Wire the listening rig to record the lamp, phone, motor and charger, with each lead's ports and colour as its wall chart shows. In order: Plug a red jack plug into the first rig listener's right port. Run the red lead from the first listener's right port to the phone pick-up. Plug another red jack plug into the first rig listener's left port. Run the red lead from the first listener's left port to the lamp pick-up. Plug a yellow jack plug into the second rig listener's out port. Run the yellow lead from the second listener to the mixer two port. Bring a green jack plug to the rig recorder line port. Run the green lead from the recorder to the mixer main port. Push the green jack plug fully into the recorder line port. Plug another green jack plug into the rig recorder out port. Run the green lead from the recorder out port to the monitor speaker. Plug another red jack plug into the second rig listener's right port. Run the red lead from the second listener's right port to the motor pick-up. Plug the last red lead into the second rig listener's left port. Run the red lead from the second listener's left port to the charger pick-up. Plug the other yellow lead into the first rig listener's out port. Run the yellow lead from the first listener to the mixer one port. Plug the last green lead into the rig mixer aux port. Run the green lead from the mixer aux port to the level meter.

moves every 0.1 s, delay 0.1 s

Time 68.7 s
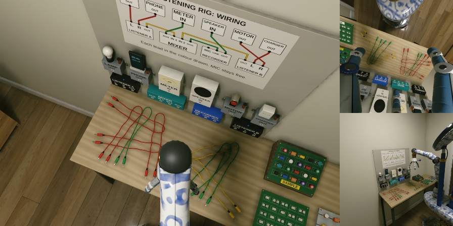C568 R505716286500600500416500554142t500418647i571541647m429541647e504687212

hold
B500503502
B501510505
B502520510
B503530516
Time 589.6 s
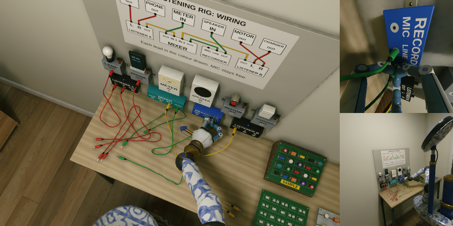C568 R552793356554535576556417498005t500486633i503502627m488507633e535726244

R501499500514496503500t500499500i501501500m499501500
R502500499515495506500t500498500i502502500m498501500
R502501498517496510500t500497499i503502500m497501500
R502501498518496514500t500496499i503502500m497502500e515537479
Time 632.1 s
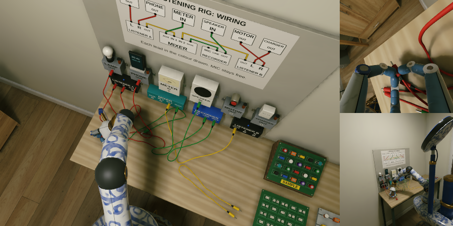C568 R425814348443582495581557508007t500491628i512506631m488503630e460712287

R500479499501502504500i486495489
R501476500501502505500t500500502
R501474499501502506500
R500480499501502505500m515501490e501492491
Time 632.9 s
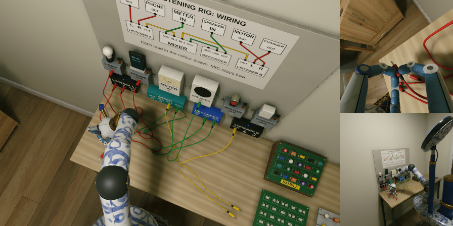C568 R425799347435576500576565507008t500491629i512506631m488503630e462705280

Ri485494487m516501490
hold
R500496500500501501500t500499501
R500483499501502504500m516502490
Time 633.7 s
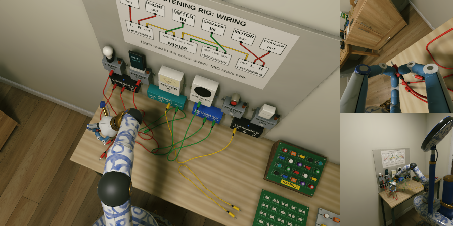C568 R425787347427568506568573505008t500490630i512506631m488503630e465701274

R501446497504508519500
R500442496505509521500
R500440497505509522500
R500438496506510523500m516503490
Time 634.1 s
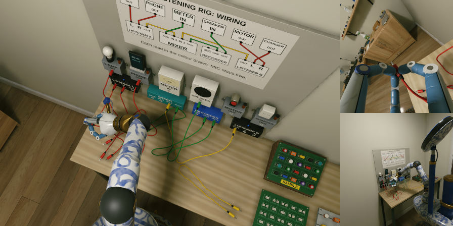C568 R424763346413546520547588504008t500490630i512506631m488503630e469694263

R500439497506510524500
R499438497506509524500i486494487
R499439497506509523500
R498438497505510522500
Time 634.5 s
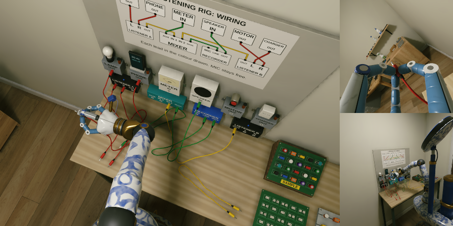C568 R424735345408512537516598507009t500489630i513506631m489505630e469690251

R499437497505509521500i483496487m514499491
R498438497505508520500i483498488m512496491
R498439497505508519500i483500489m512494491
R499441497504507516500i487504493m512490489
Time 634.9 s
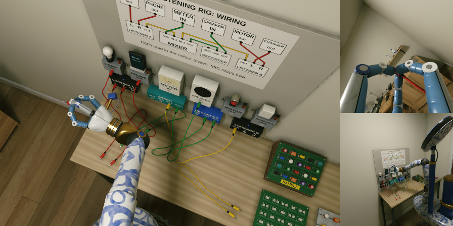C568 R424706345415481549487598515008t500489630i511499627m491512631e467687239

R499443498503505513500t500508495i491501499m509486491
R498449498502504508500
R499454498501503504500
R500459498501501502500t500507496i490498495m507492495
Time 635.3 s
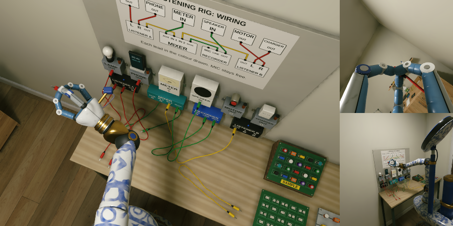C568 R423681344424464554471593521000t500492629i508501627m496506628e465686230

R500464499t500506497i490498496m506494497
R500470499t500497503i502504505m494501505
R500482499
hold
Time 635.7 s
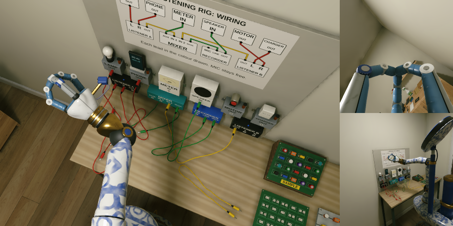C568 R423665343424463554470593522000t500491631i508501629m496505629e464686228

Ri501503501
hold
Ri500501500
hold
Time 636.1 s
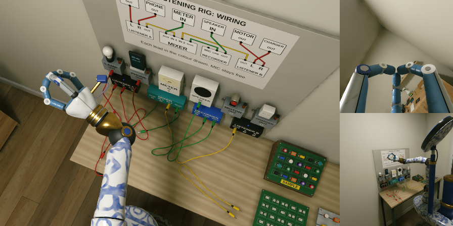C568 R423664343425463554470593522006t500489632i510506633m491506632e464686228

R500507499500499498500t500495500i504502500m495502500
R500522496500498495500
R501537493500496491500i504502500
R501546491501494487500
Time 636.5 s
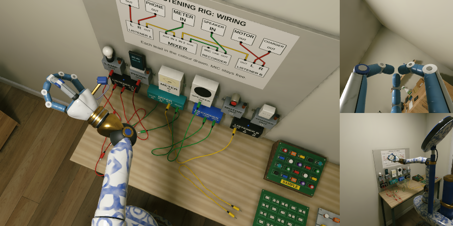C568 R423668342423465553473594522012t500485632i512507632m488507632e465686228

R500551491501493483500
R500554491502491480500
R500555491502490478500
R500554491501489476500
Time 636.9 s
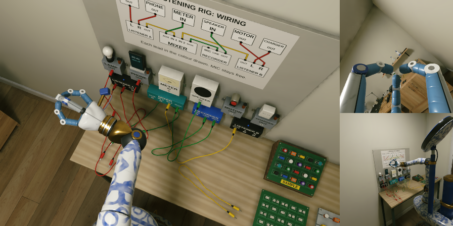C568 R423691338412484545493597522016t500484632i514508633m486508632e465686231

R500553490501489474500
R500554491501488473500
R500553491501488472500
R499552491502488471500
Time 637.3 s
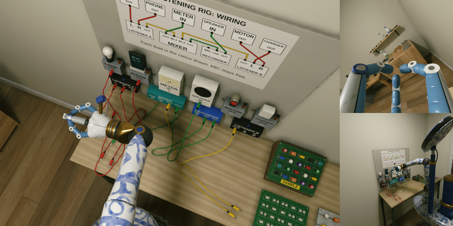C568 R423716333406517530525593526016t500484632i514508633m486508632e467687236

R499552490502488471500
R499552491502488471500
R498553491502488470500
R497552490502488471500
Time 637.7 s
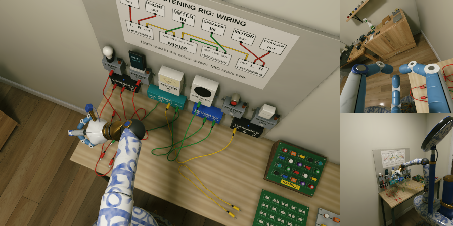C568 R422740328418555514556575536016t500484632i514508633m486508632e467687240

R497552490502488471500
R498553490501489472500
R498553490502489473500
R497553490502490475500
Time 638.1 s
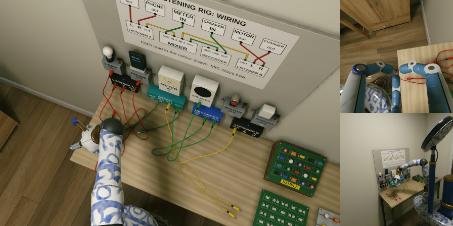C568 R422765324446584503574546550016t500484632i514508633m486508632e464688245

R497554489502491476500
R497554489502491478500
R497552490502492481500
R497548491502494484500
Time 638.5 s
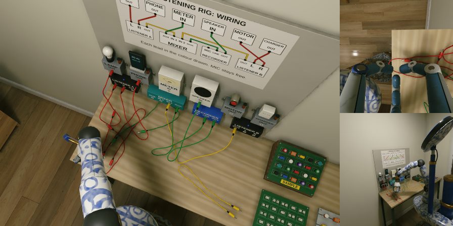C568 R422790319479598499576517562016t500484632i514508633m486508632e460690252

R498542493502495488500
R499533495501497492500
R500523497501499495500
R500510499
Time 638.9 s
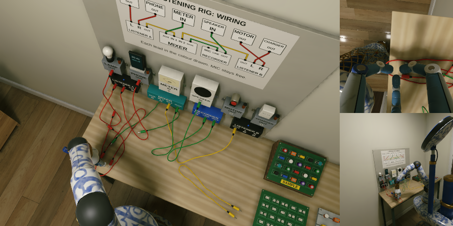C568 R421808316498600500573502569016t500484632i514508633m486508632e454694261

R500502499500500499500
hold
hold
R502509501500496500500
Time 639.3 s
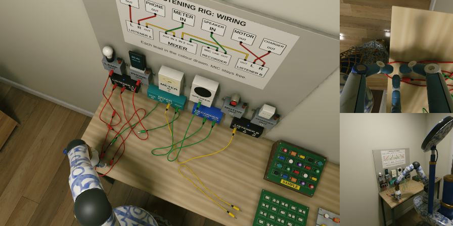C568 R421811316500600500573500569016t500484632i514508633m486508632e452695262

R503518501500492500500
R501519501
R500515500
R500511500
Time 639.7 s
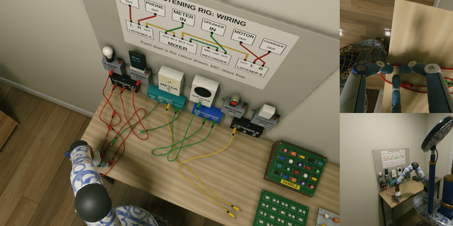C568 R422817316500600500567500574016t500484632i514508633m486508632e451697266

R500509500
R500507500
R500505500
hold
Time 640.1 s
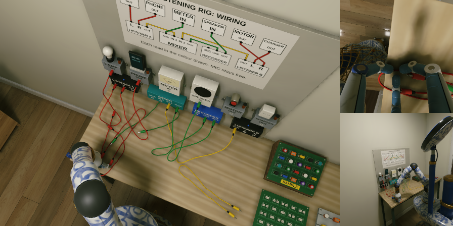C568 R422822316500600500568500574016t500484632i514508633m486508632e450699269

hold
R501502500t500505501i496498501m504498501
hold
hold
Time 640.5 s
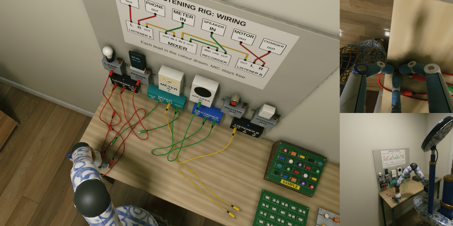C568 R422822316500600500568500574012t500487632i512507632m487507632e450699269

Rt500504500i496498500m504498500
Rt500504500i496498500m504498500
Rt500504500i496498500m504498500
Rt500504500i496498500m504498500
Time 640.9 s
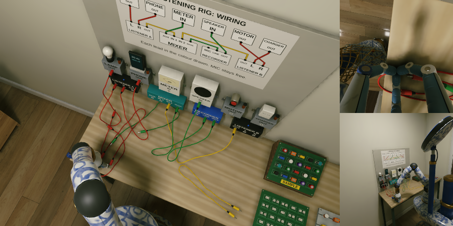C568 R422822316500600500568500574003t500492632i508505632m491505632e450699269

Rt500505500i496497500m504497500
Rt500500499i495497500m501499500
Rt500504498i495497497m505497497
Rt500510492i487493489m513492489
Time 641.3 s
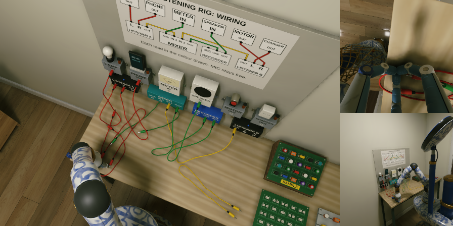C568 R422822316500600500568500574001t500492633i507504634m492505634e450699269

Rt500516487i481489481m520489481
Rt500517486i479488479m522488479
hold
hold
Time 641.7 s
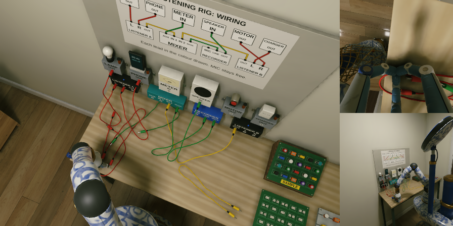C568 R422822316500600500568500574000t500493633i506504632m492504633e450699269

hold
R499497499
R498492498
R497486497
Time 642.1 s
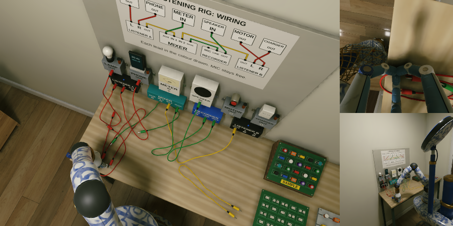C568 R422821316500600500568500574000t500493633i506504632m492504633e450699269

R496482495
R494479492
R492476489
R492474488
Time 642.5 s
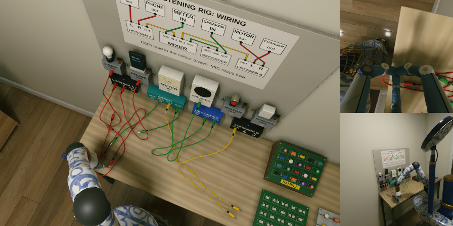C568 R419813313500600500568500574000t500493633i506504633m492504633e451695263

R493474487
R495473488
R498472491
R501471494
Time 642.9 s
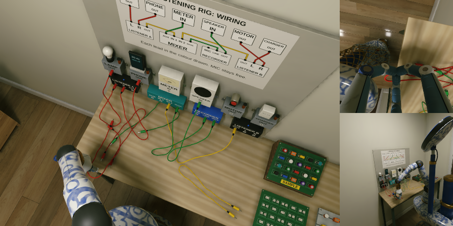C568 R417801308500600500568500574000t500493633i506504633m492504633e454691253

R503470496
R505470497
R506471498
R506473499
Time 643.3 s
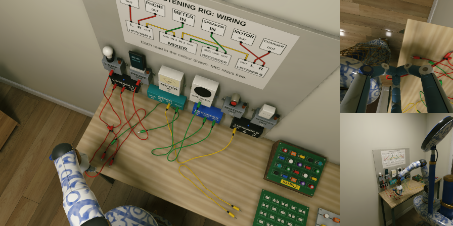C568 R418787306500600500568500574000t500493633i506504633m492504633e457689245

R506477500
R505481501
R504486500
R502492500
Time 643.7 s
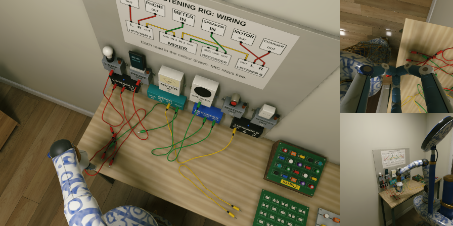C568 R420778306500600500568500574000t500493633i506504633m492504633e459687240

hold
R500500500
hold
hold
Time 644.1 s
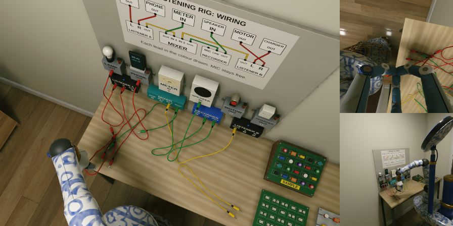C568 R421777306500600500568500574000t500493633i506504633m492504633e459687239

R505499499
R510499497
R514498496
R517497496
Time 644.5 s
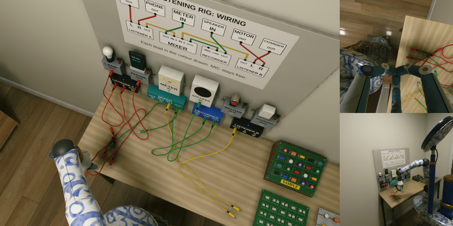C568 R424776305500600500567500574000t500493633i506504633m492504633e460687238

R524497495
R529497495
R533498494
R536498494
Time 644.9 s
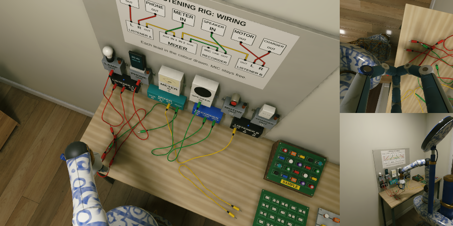C568 R435775303499600500568500574000t500493633i506504633m492504633e463686232

R537497495500500499500
R537497495
R537499496
R538499497
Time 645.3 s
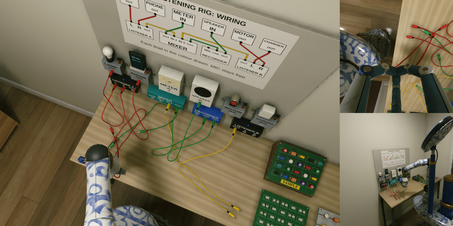C568 R453774300499600500567500574000t500494633i506504633m492504633e465686223

R538499497
R537499497
R536500497
R535500498
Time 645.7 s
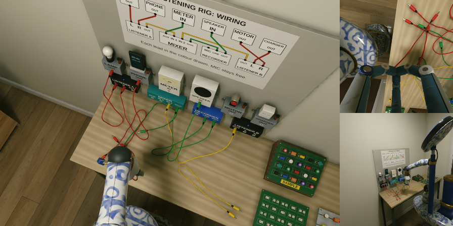C568 R467774299499600500567500574000t500494633i506504633m492504633e466686221

R530500498
R524500499
R519499499
R515499499
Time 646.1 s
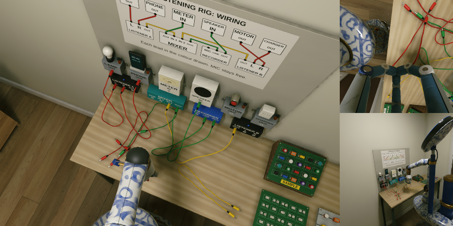C568 R480774298499600500567500574000t500494633i506504633m492504633e467686222

R509500499
hold
R500500500500500499500
hold
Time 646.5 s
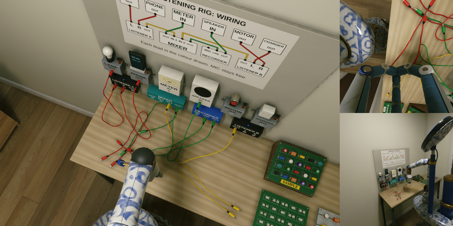C568 R483774298500600500567500574000t500493633i506504633m492504633e467686222

hold
R504500498
R510500496
R515500494
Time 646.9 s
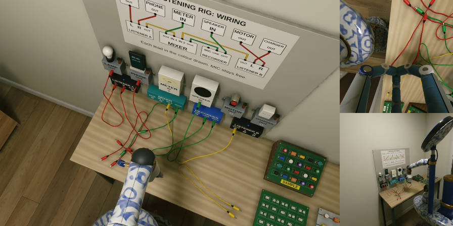C568 R484774297500600500567500574000t500493633i506504633m492504633e467686222

R518501492
R523502489
R529503487
R532506486
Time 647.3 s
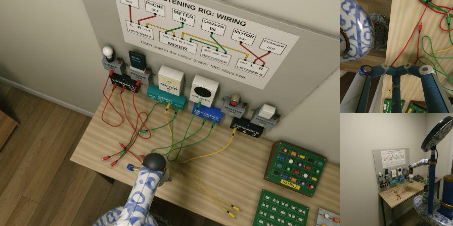C568 R493775293500600500567500574000t500493633i506504633m492504633e467686220

R533508486
R532510486
R532513487
R531516488
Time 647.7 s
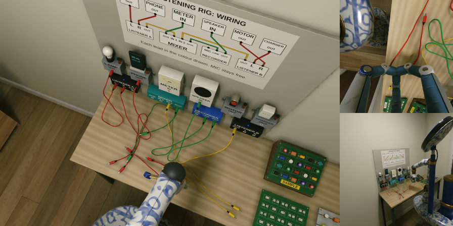C568 R508779287500600500567500574000t500493633i506504633m492504633e468686222

R530519488
R529521489
R527523490
R525525491
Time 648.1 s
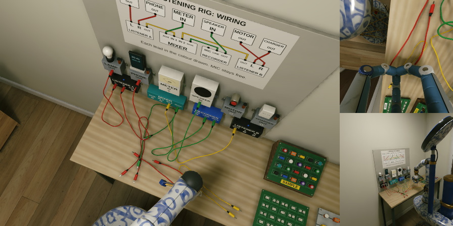C568 R521788282500600501567500574000t500493633i506504633m492504633e470686229

R523527492
R522528493
R521528494
R518526495
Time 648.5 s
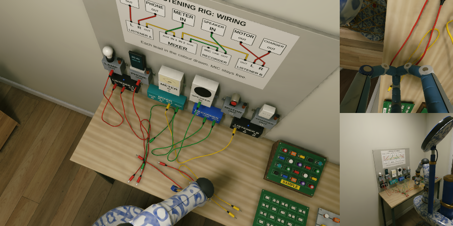C568 R531800278500600500567500574000t500493633i506504633m492504633e475688241

R514522496
R510517497500500500500e509507519
R508513498
R505507499
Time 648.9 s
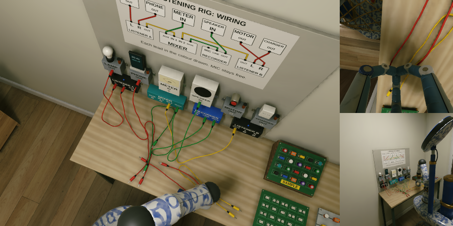C568 R537809277500600500568500574000t500493633i506504633m492504633e481691251

hold
hold
hold
hold
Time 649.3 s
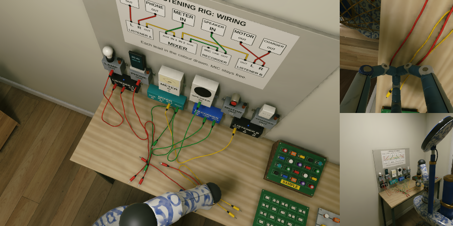C568 R538810276500600500568500574000t500493633i506504633m492504633e482692253

hold
hold
hold
R500508502
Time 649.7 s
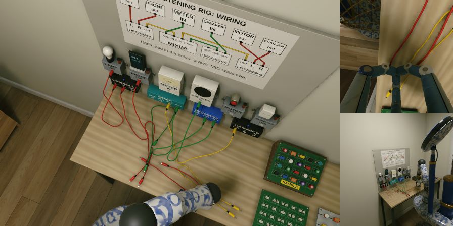C568 R538810276500600500568500574000t500493633i506504633m492504633e482692253

R499517504
R500519504
R499514503
R499507502
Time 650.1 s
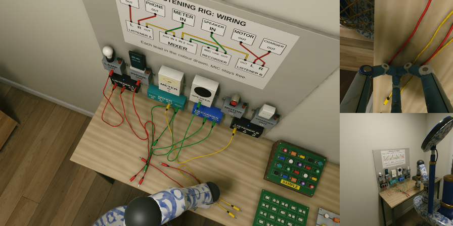C568 R537817278500600500567500574000t500494633i506504633m492504633e485694257

R500503500
hold
hold
hold
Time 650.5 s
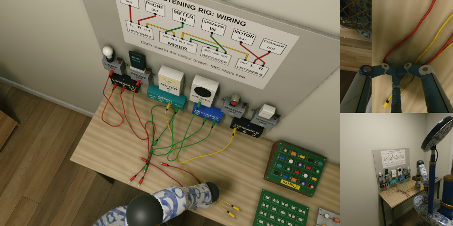C568 R537818278500600500568500574000t500493633i506504633m492504633e486695259

Rt500513489i483490483m518490483
Rt500498496i497498493m504498493
Rt500480500i515509500m486508500
Rt500474502i522513501m479512501
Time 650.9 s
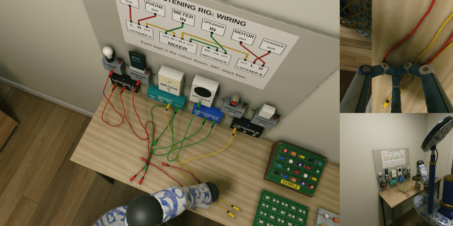C568 R537818278500600500568500574001t500491631i507503631m492504631e486695259

Rt500477503i523514503m478513503
Rt500490501i513507502m488507502
Ri505503501
Ri500500501
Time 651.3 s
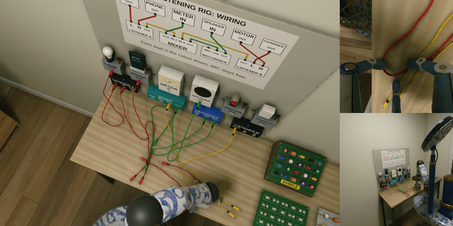C568 R537818278500600500568500574050t500467634i529516633m471516633e486695259

hold
hold
R500488500
R500475500
R500466500
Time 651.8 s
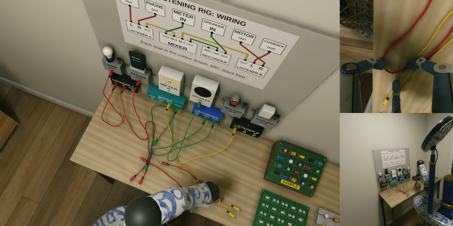C568 R537814278500600500568500574050t500467634i528516634m471516634e485694257

R500465500
R500478500
R500493500
hold
